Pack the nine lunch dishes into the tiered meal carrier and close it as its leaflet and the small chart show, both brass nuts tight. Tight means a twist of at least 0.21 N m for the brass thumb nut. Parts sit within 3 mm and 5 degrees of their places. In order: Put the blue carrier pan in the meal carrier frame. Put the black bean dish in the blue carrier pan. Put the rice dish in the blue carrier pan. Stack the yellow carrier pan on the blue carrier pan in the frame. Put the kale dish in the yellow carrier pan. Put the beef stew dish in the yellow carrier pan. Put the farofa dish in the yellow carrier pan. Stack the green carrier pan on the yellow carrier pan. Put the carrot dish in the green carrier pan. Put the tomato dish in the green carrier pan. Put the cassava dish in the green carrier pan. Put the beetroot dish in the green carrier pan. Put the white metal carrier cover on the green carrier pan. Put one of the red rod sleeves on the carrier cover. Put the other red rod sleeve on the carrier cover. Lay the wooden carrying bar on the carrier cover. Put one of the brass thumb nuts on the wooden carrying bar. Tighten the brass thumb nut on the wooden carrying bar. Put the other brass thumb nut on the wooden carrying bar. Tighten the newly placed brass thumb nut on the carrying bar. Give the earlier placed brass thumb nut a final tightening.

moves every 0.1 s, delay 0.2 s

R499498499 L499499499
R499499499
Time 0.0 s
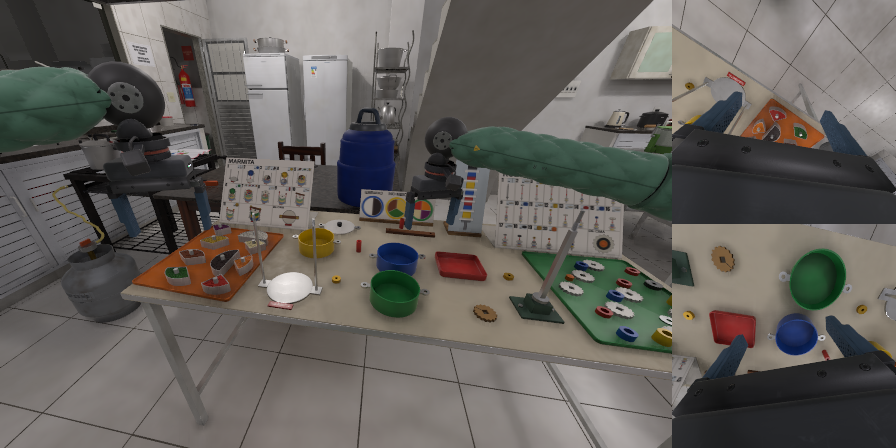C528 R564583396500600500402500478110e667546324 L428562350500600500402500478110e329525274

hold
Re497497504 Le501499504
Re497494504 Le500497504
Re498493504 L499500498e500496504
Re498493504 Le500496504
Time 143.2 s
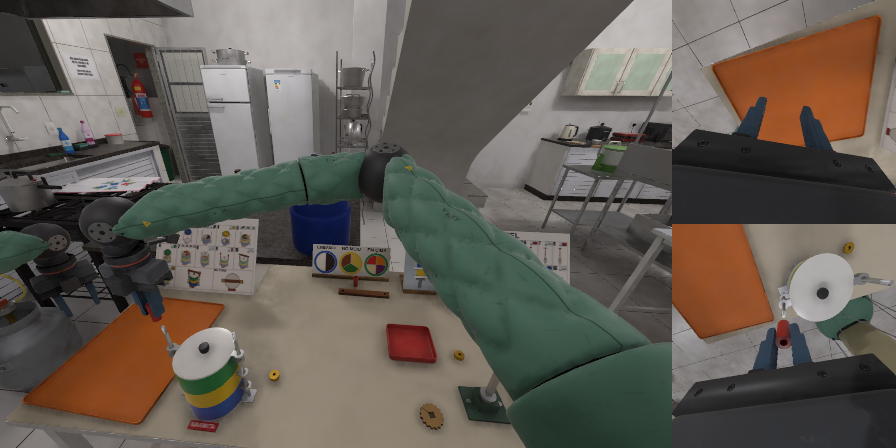C528 R406612348500600500598500482018e530540369 L328641379500600500558500581048e317562254

hold
hold
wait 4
R502505501
R503513502
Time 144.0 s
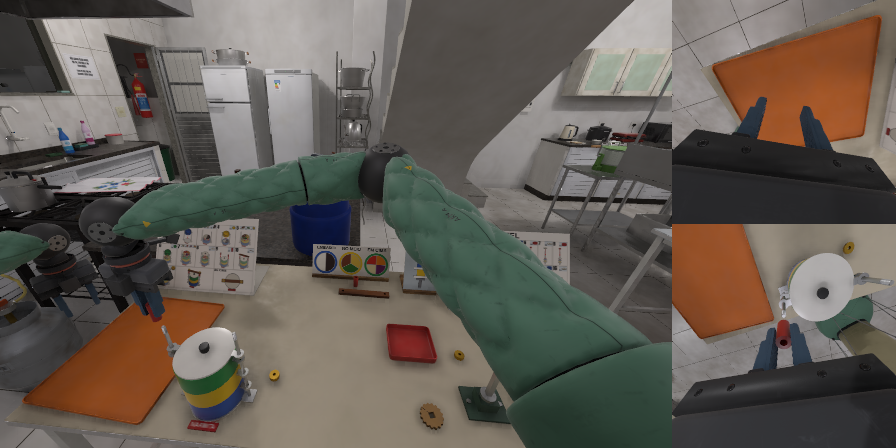C528 R406612348500600500598500482018e530540369 L328641379500600500558500581048e317562254

R502515502
R502512501
R503507499
R503502499
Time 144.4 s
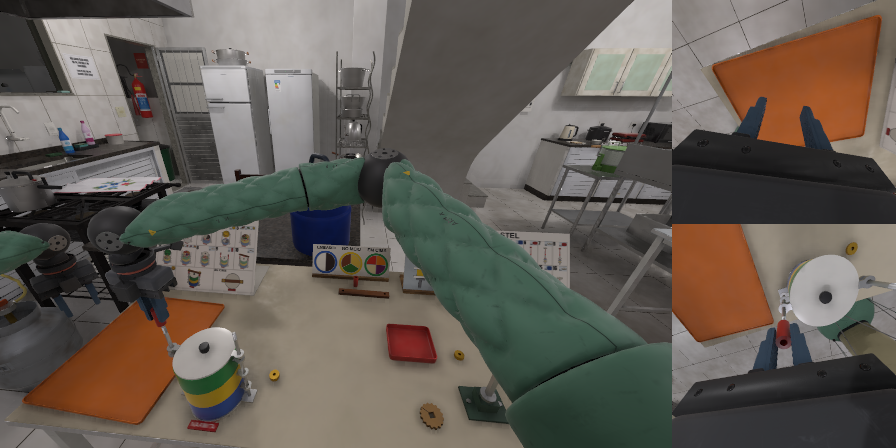C528 R407618349500600500598500482018e530543370 L328641379500600499558500581048e317562254

R501499500
R500500500
R500500499
R501500498
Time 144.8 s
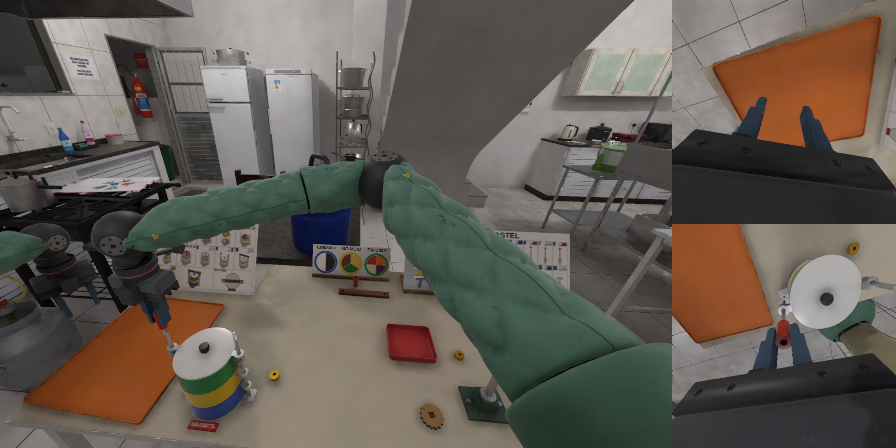C528 R407619349500600500598500482018e531544370 L328641379500600500558500581048e317562254

R502499498
R503499499
R502499499
R501500499
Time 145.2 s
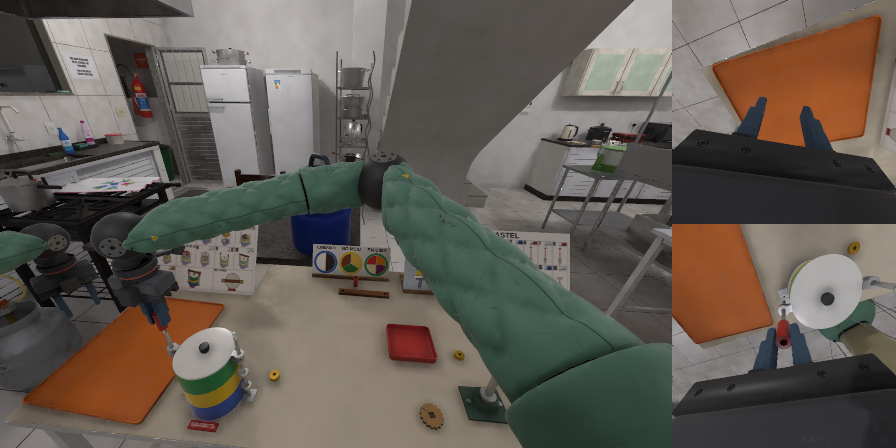C528 R407620349500600500598500482018e531544370 L328641379500600499558500581048e317562254

hold
hold
R501499499
hold
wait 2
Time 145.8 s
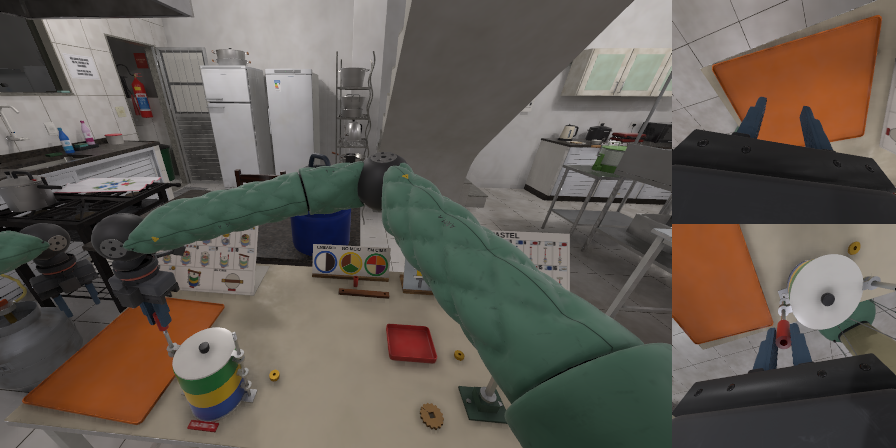C528 R407620349500600500598500482018e530544370 L328641379500600500558500581048e317562254

R501501499
R501504499
R501506499
R502505499
R503503499
